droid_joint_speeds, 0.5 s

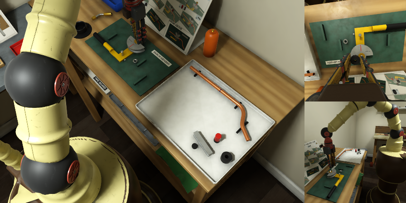R joints -24 32 26 72 0 50 -141, 647 269 101, -1 -1 -100, 26 97 -2, 32. Torso joints 266. Camera 68 -328 943, 36 35 -86, 61 -79 -7

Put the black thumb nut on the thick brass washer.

[-0.05, 0.10, -0.02, -0.09, -0.02, 0.01, -0.10, 1.00, 0.000]
